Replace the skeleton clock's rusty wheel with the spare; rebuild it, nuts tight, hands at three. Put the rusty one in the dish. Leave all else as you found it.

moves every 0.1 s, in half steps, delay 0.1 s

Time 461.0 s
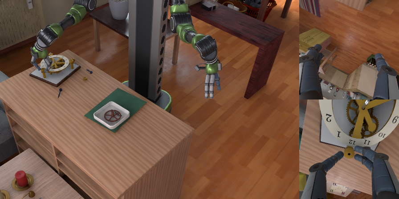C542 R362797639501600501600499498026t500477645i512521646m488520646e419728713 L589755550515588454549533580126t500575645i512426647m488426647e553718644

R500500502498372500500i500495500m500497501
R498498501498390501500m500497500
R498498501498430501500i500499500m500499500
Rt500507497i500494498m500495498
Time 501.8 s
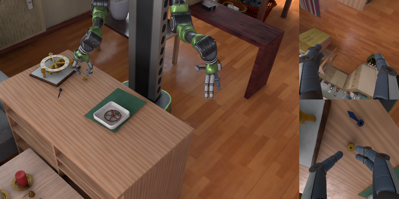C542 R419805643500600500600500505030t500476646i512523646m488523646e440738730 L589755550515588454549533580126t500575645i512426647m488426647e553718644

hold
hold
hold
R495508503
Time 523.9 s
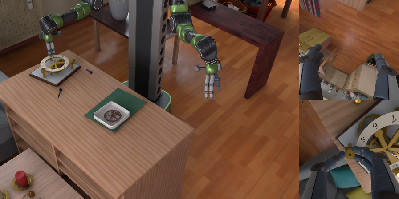C542 R363798683500600500547500412018t500482644i512517646m488517646e426738736 L589755550515588455549533580126t500575645i512426647m488426647e553718644

R500500502500378500500t500496500m500503500
R500500502500368500500t500498500m500503500
R500500502500366500500i500501500
R498498500500366500500t500501502i500497501m500498501
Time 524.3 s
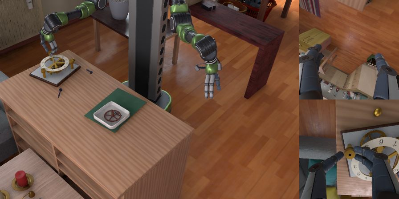C542 R363798683501600499585499448025t500478644i512519646m488520646e432740744 L589755550515588454549533580126t500575645i512426647m488426647e553718644

R498498500498370500500t500502502
R498498500498378501500m500497501
R498498501495414503500t500505500i500498500m500496500
R498498501497456503500t500505498i500497499m500497499
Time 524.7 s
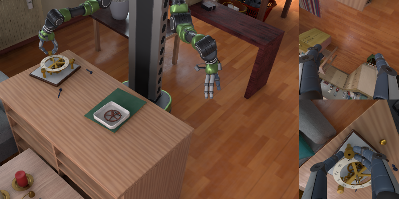C542 R363797683502600501596498527023t500479646i512518647m488519647e438741752 L589755550515588454549533580126t500575645i512426647m488426647e553718643

Rt500510496i500491497m500493497
Rt500509496i500490496m500493497
Rt500509497
Rt500509497i500491497m500493498
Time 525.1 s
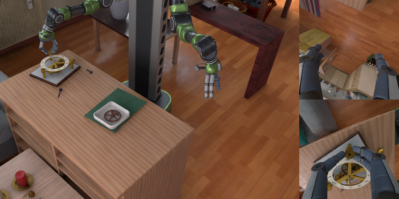C542 R363798683500600500585500553016t500483645i512516646m488516646e439741753 L589755550515588454549533580126t500575645i512426647m488426647e553718643

Rt500511496i500490497m500492498
R500498502500502500500
R499498504500534498500i500489496m500491497
R499500504500574498500t500512496
R499500504500608500500
R499498504500624502500
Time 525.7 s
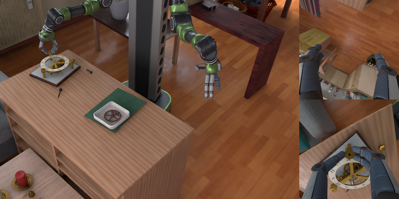C542 R363798683502600500593498536015t500483645i512515646m488515646e438741752 L589755550515588454549533580126t500575645i512426647m488426647e553718643

R499498504500632502500
R499498504500634502500t500513495m500491497
R501498504500634502500t500512495
R501498504502634500500t500511496i500490497
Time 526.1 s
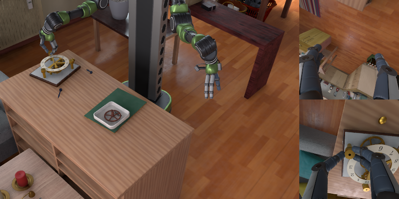C542 R363798683501600499595499469015t500483645i512515646m488515646e432740744 L589755550515588454549533580126t500575645i512426647m488426647e553718643

R501498504502604500500t500505498i500495498m500496498
R499498504502558499500t500499500i500501500m500500499
R499498504500492500500t500498500i500501500m500501500
R497498503500430500500t500497500i500502500m500502500
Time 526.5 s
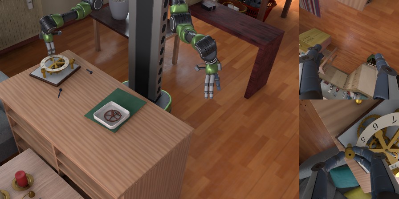C542 R363798683500600499548500412017t500482645i512516647m488517646e426738736 L589755550515588454549533580126t500575645i512426647m488426647e553718644

R500500502500388500500t500496500i500503500m500503500
R500500502500370500500t500495500i500506499m500506500
R500500502500366500500i500505500m500507501
R498498500500364500500t500499501i500501500m500502501
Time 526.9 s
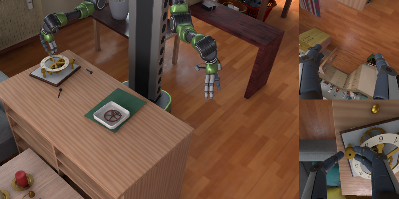C542 R363798683501600499586499449025t500478645i512520647m488520646e431740743 L589755550515588454549533580126t500575645i512426647m488426647e553718644

R498498500498368501500t500503501i500496501m500496501
R498498500498372501500i500495500m500495500
R498498500498396501500t500505500i500495500m500494500
R498498501498438501500t500503499i500498499m500498499
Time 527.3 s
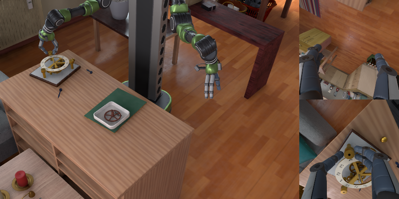C542 R363798683502600501598498519026t500478646i512521647m488521647e438741751 L589755550515588454549533580126t500575645i512426647m488426647e553718643

R498500501498494501500t500508497i500494498m500494498
R499500504498554500500t500512495i500490496m500491496
R499500504500596500500t500512496m500491497
R499498504500622500500
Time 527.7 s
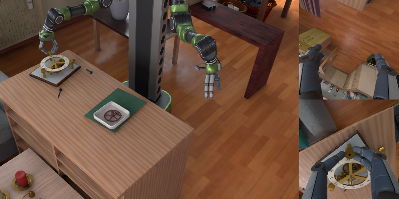C542 R363798683501600500591499542017t500482644i512516646m488516646e438741752 L589755550515588454549533580126t500575645i512426647m488426647e553718643

R499498504501630502500t500512495i500491497m500491497
R501498504501634502500t500514495i500490497m500490497
R501498504501634502500t500515494i500489496m500489496
R501498504500634502500
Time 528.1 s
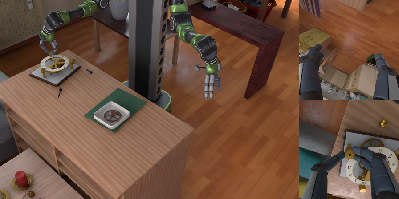C542 R363798683501600499594499467015t500483644i512515646m488516646e433740745 L589755550515588454549533580126t500575645i512426647m488426647e553718643

R501498504500620500500t500510497i500493498m500493498
R499498504502576500500t500502499i500498499m500498499
R499498504502520499500t500499500i500501500m500501500
R500498502500452498500t500497500i500502500m500502500
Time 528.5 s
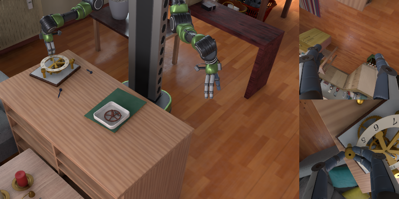C542 R363798683500600499553499415016t500483644i512516646m488516646e426738736 L589755550515588454549533580126t500575645i512426647m488426647e553718644

R498498501498404500500t500496500i500503500m500503500
R500500502500376500500t500496500i500503500m500504500
R500500502500368500500t500498500m500504500
R500500502500364500500t500499500i500503500m500503500
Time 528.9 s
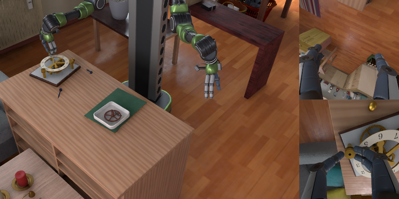C542 R363798683501600499582499442023t500479645i512519646m488520646e430739742 L589755550515588454549533580126t500575645i512426647m488426647e553718644

R498498500498366501500t500503501i500496501m500496501
R498498500498370501500i500496501m500496501
R498498500498382501500t500503500m500496500
R498498501497422503500t500501499i500499499m500499499
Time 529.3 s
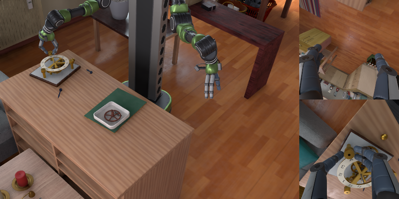C542 R363798683502600501598498522022t500479646i512519647m488519647e437741751 L589755550515588454549533580126t500575645i512426647m488426647e553718643

Rt500507497i500496498m500496498
Rt500512495i500491496m500492497
Rt500510496i500492497
Rt500509497i500492498m500492498
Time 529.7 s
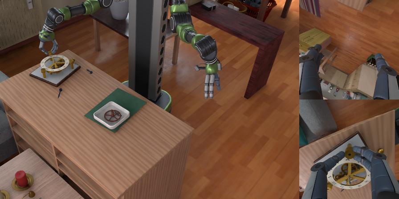C542 R363798683500600500585500553018t500482644i512517646m488517646e439741753 L589755550515588454549533580126t500575645i512426647m488426647e553718643

Rt500509497
Rt500510497i500492497
Ri500491497m500492497
Rt500511496m500491497
R500500502500522498500t500512496
R499500504500562498500i500491497
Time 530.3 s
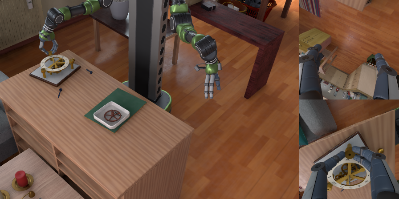C542 R363798683500600500585500552015t500483644i512515646m488516646e439741753 L589755550515588454549533580126t500575645i512426647m488426647e553718643

R499498504500600500500t500513495m500490496
R501498504500622502500i500490496
R499498504500630502500t500514495i500490496m500489496
R499498504500632502500t500515494i500489496
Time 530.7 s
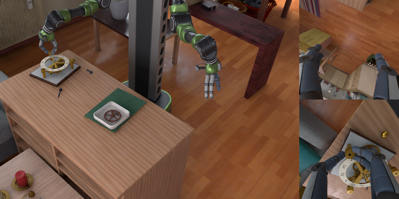C542 R363798683501600500600499505015t500483644i512515646m488515646e436741750 L589755550515588454549533580126t500575645i512426647m488426647e553718643

R501498504500634500500
R501498504502634500500
R501498504502616500500t500509497i500493498m500493498
R499498504502572500500t500501500i500499500m500499500
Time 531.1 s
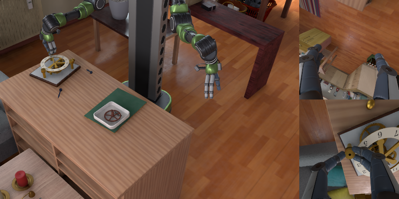C542 R363798683500600499564499423015t500483644i512515646m488516646e429739740 L589755550515588454549533580126t500575645i512426647m488426647e553718644

R499498504500514500500t500499500i500501500m500501500
R500500502500446498500t500497500i500502500m500502500
R498500501500400498500t500496500i500503500m500503500
R498500501500374500500t500495500i500505500m500505500
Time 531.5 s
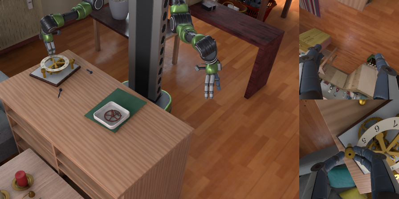C542 R363798683500600499563499423020t500481644i512518647m488518646e427738737 L589755550515588454549533580126t500575645i512426647m488426647e553718644

R500500502500366500500i500505500m500506500
R500500502498364501500t500497501i500504500
R500498500498366501500t500503501i500495500m500496500
R498498500498372501500i500495500m500496500
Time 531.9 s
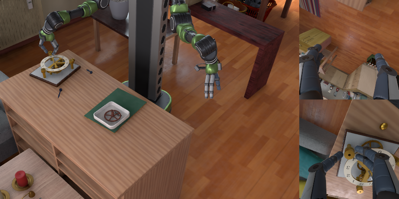C542 R363798683502600500600498493029t500476645i512523647m488523646e434740747 L589755550515588454549533580126t500575645i512426647m488426647e553718644

R498498500498386501500t500504500i500495500m500496500
R498498501498426501500t500501500i500499500m500501500
R497498503498476501500t500505498i500497499m500497499
R499500504500538502500t500511496i500491497m500492498
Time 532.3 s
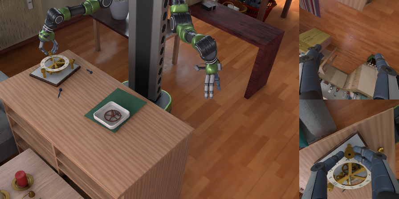C542 R363798683501600500586499552022t500480646i512518647m488520646e439741753 L589755550515588454549533580126t500575645i512426647m488426647e553718643

R499500504500584500500t500509497i500493498m500493498
R499500504500614500500t500507498
R499498504500628502500t500509497i500495498
R499498504501634502500t500510496i500493497m500494498
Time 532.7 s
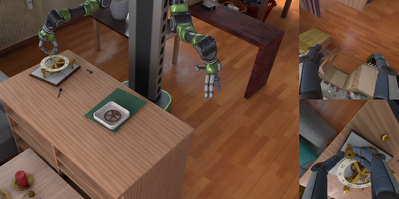C542 R363798683502600499600498504016t500482644i512515646m488516646e437741750 L589755550515588454549533580126t500575645i512426647m488426647e553718643

R499498504501634502500t500512496i500492497m500493498
R499498504500634500500t500513495i500491497m500491497
R501498504500628500500t500511496i500492497m500492497
R501498504502592500500t500504499i500497499m500497499
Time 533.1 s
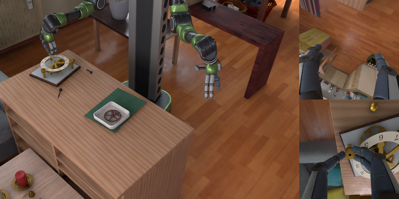C542 R363798683500600499570499429015t500483644i512516646m488517646e430739741 L589755550515588454549533580126t500575645i512426647m488426647e553718643

R500498502502540500500t500499500i500501500m500501500
R498498501500472500500t500497500i500502500m500502500
R498498501500416500500t500496500i500503500m500503500
R500500502500380500500t500496500i500503500m500504500
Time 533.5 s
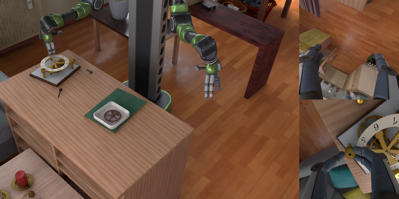C542 R363798683500600499558499418020t500481644i512518646m488518646e426738737 L589755550515588454549533580126t500575645i512426647m488426647e553718644

R500500502500368500500t500498500
R500500502500366500500t500498500i500503500
R498498500500366500500t500501501i500498501m500498501
R498498500498370500500t500503501i500496501m500497501
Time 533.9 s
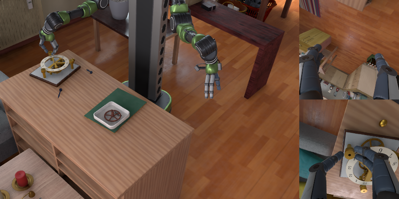C542 R363798683501600500599499485026t500478644i512521646m488522646e434740746 L589755550515588454549533580126t500575645i512426647m488426647e553718644

R498498500498376501500m500496501
R498498501495410503500t500499500i500499500m500499500
R498500501498452501500t500504498i500497498m500497498
Rt500510496i500492497m500493497
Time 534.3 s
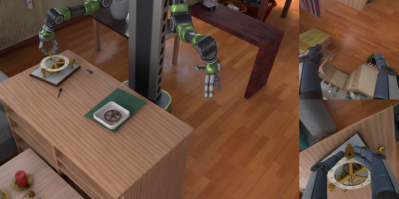C542 R363798683501600500588499547021t500480646i512518647m488519647e439741753 L589755550515588454549533580126t500575645i512426647m488426647e553718643

Rt500518493i500486494m500487495
Rt500513496i500489496m500490497
Rt500511496
Rt500511496i500489496m500490497
hold
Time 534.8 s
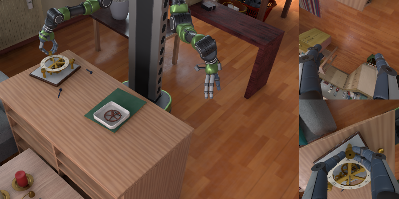C542 R363798683501600500585499553015t500484644i512516646m488516645e439741753 L589755550515588454549533580126t500575645i512426647m488426647e553718643

R501498504500530500500t500512495
R501498504500570500500
R501498504500606500500t500513495i500489496m500490496
R499498504500624502500t500514494i500489496m500490496
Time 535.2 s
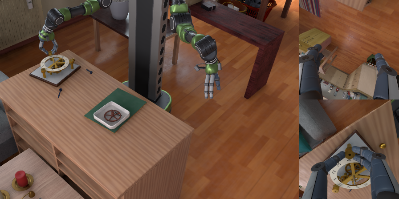C542 R363798683502600500595498530015t500483644i512515646m488515645e438741752 L589755550515588454549533580126t500575645i512426647m488426647e553718643

R499498504501632502500
R501498504501636502500
R501498504501636502500
R501498504502634500500
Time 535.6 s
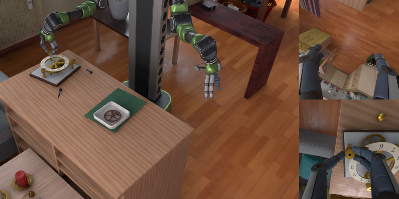C542 R363798683501600499592499461015t500483644i512515646m488515645e433740745 L589755550515588454549533580126t500575645i512426647m488426647e553718644

R501498504502608500500t500507497i500494498m500495498
R499496504502562500500t500499500i500499500m500499500
R499498504500498500500t500498500i500501500m500501500
R497498503500436500500t500497500i500502500m500502500
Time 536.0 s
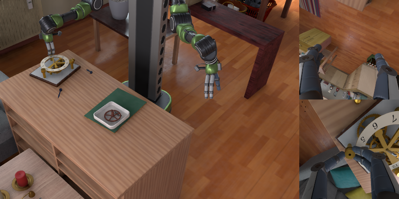C542 R363798683499600500547500412017t500482644i512516646m488517646e426738736 L589755550515588454549533580126t500575645i512426647m488426647e553718644

R498498501500392500500t500497500i500503500m500503500
R500500502500372500500t500497500i500503499m500504500
R500500502500366500500t500499500
R500500502500364500500t500499500i500503500m500503500
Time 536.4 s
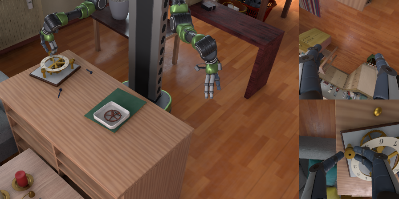C542 R363798683501600499585499448023t500479644i512519646m488519646e431739742 L589755550515588454549533580126t500575645i512426647m488426647e553718644

R498498500498366501500t500502502i500497501m500497501
R498498500498372501500i500497501m500497501
R496498499498392501500t500503501m500496501
R498498501498434501500t500501500i500500499m500499500
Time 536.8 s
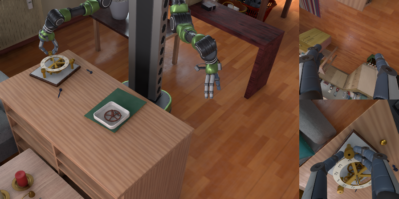C542 R363798683502600501593498536022t500479646i512518647m488519647e438741751 L589755550515588454549533580126t500575645i512426647m488426647e553718643

R498498501498488501500t500506497i500497498m500497498
R499500504500548502500t500513495i500490497m500490497
R499500504500592500500
R501498504500620500500
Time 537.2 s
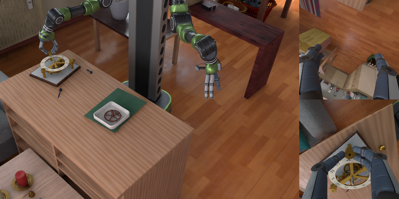C542 R363798683501600500593499537016t500482644i512516645m488516646e438741752 L589755550515588454549533580126t500575645i512426647m488426647e553718643

R499498504500630502500t500512496i500492498m500492497
R499498504500634502500t500513495i500491497m500491496
R499498504501634502500t500515494i500490496m500490496
R501498504502634500500t500515494i500489496m500489496
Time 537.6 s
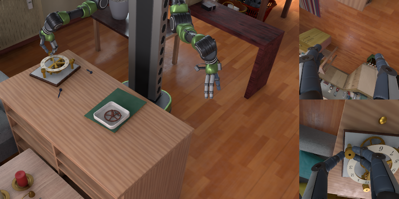C542 R363798683501600499591499459015t500483644i512515646m488516646e433740746 L589755550515588454549533580126t500575645i512426647m488426647e553718643

R501498504502622500500t500511496i500492497m500492497
R499498504500582500500t500503499i500498499m500498499
R499498504500528500500t500499500i500501500m500501500
R500498502500458500500t500497500i500502500m500502500
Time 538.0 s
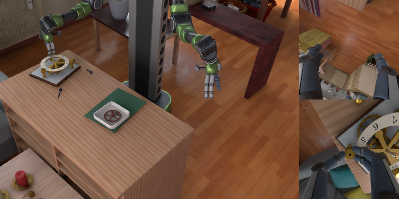C542 R363798683500600499548499412017t500483645i512517646m488517646e426738736 L589755550515588454549533580126t500575645i512426647m488426647e553718644

R498498501500406500500t500496500i500503500m500503500
R498500501500376500500t500495500i500504500m500505500
R500500502500368500500i500505500m500506500
R500500502500366500500
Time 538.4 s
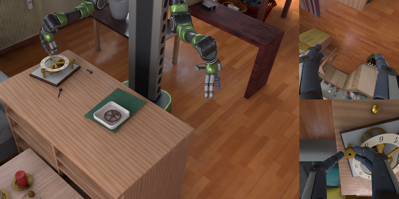C542 R363798683501600499586499450025t500478645i512520646m488521646e430739741 L589755550515588454549533580126t500575645i512426647m488426647e553718644

R500498500500366502500t500503501i500496501m500496501
R498498500498370501500t500503501i500496501m500496501
R498498500498380501500t500504500i500496500m500495500
R496498501498418501500t500501500i500499500m500499500
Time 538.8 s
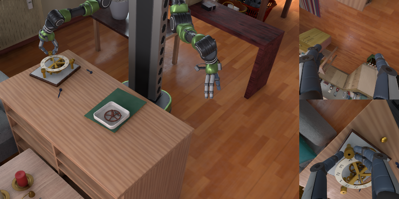C542 R363798683502600501596498529023t500479646i512519647m488520647e437741751 L589755550515588454549533580126t500575645i512426647m488426647e553718643

Rt500506498i500496498m500496498
R499500504t500512496i500490497m500490497
Rt500517493i500486495m500486495
Rt500514494i500488496m500488496
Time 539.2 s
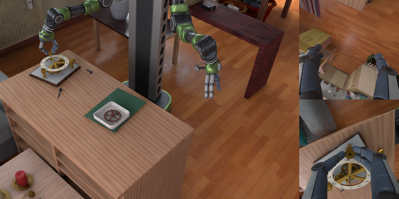C542 R363798683501600500585499553016t500483644i512516646m488517646e439741753 L589755550515588454549533580126t500575645i512426647m488426647e553718643

Rt500514494m500488496
Ri500489496
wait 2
R501498504500542500500
R501498504500584500500
R499500504500616500500
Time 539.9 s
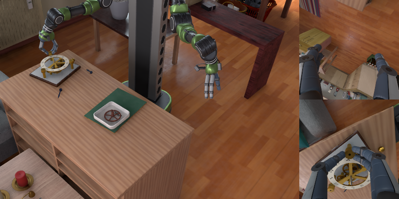C542 R363798683501600500591499541015t500483644i512515646m488515646e439741753 L589755550515588454549533580126t500575645i512426647m488426647e553718643

R499498504500628502500
R499498504500634502500
R499498504501634502500
R499498504502634500500
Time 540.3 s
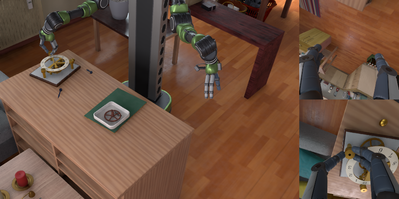C542 R363798683501600499594499465015t500483644i512515646m488515646e434740747 L589755550515588454549533580126t500575645i512426647m488426647e553718644

R501498504502630500500t500513495i500491497m500491496
R499498504502596500500t500505498i500496499m500496499
R499498504502546500500t500499500i500501500m500501500
R499498504500478500500t500498500i500501500m500501500
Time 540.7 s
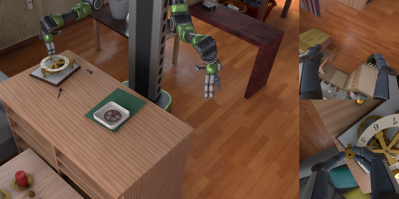C542 R363798683500600499549499413016t500483644i512516646m488516646e426738737 L589755550515588454549533580126t500575645i512426647m488426647e553718644

R498500501500420500500t500497500i500502500m500502500
R498500501500382500500t500496500i500503500m500503500
R500500502500368500500i500503499m500504500
R500500502500364500500t500499500
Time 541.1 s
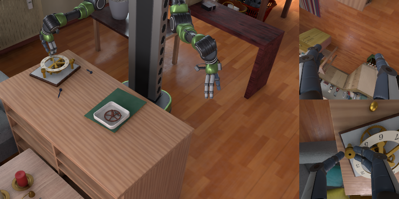C542 R363798683500600499577499436022t500480644i512518646m488519646e429739740 L589755550515588454549533580126t500575645i512426647m488426647e553718644

R498498500498364500500t500500501i500499500m500498500
R498498500498368501500t500502501i500497501m500496500
R498498500498374501500t500502501
R498498501497404503500t500504501i500497501m500497501
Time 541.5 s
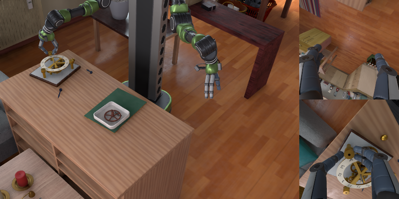C542 R363798683502600501597498523022t500479645i512518646m488518646e437741750 L589755550515588454549533580126t500575645i512426647m488426647e553718643

Rt500502500i500499500m500499500
R499498504498508501500t500507497i500496498m500496498
R499500504500564500500t500512494i500491496m500491496
R499500504500602500500t500508496i500494497m500494497
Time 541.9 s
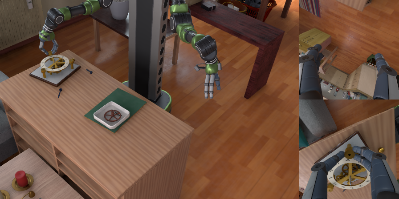C542 R363798683501600500589499546018t500481645i512516646m488516646e439741753 L589755550515588454549533580126t500575645i512426647m488426647e553718643

R499498504500624500500t500509497i500494498m500493498
R499496504500632502500t500510496i500493498m500492497
R499496504500634502500t500512495i500492497m500491497
R499498504501634502500t500513495i500491497m500490496
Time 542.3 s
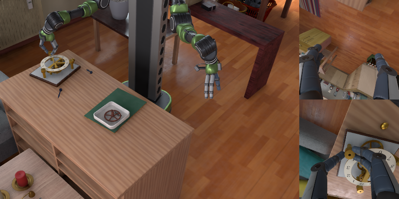C542 R363798683501600499596499473016t500482644i512515645m488516646e435740747 L589755550515588454549533580126t500575645i512426647m488426647e553718643

R501496504502634500500t500514495i500490497m500489496
R501496504502612500500t500507497i500494498m500494498
R499496504500568500500t500501500i500499500m500499500
R499498504500506500500t500498500i500501500m500501500
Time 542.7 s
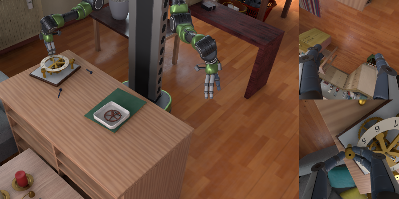C542 R363798683500600499551499414016t500483644i512516646m488516646e427738737 L589755550515588454549533580126t500575645i512426647m488426647e553718644

R498498501500440500500t500497500i500502500m500502500
R498498501500394500500t500496500i500503500m500503500
R500500502500372500500
R500500502500366500500t500499500m500503500
